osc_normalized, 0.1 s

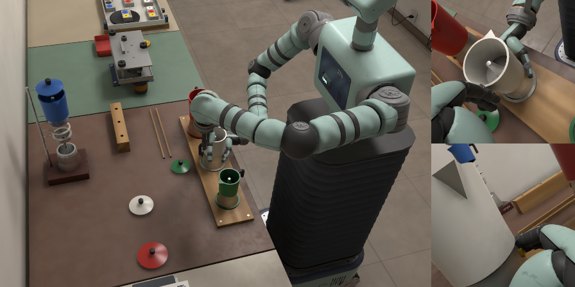R 463 -25 47, 63 74 -23, 76 -65 0, 63, tips 14 5 105, 19 79 107, 5 80 105. L 513 64 163, 7 43 -90, 16 89 44, 81, tips 12 17 100, 18 -95 101, 5 -93 103. Base. Camera 806 995 1177, -23 -67 -70, -96 28 4

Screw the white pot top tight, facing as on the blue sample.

[0.000, 0.000, 0.000, 0.000, 0.000, 0.000, -0.18, 0.000, 0.000, 0.000, 0.000, 0.000, 0.000, 0.000, 0.000, 0.000, 0.029, -0.049, 0.007, 0.000, 0.000, 0.000, -1.00, 0.003, -0.006, 0.003, 0.000, 0.009, 0.003, 0.000, 0.000, 0.000, 0.000, 0.000, 0.000]
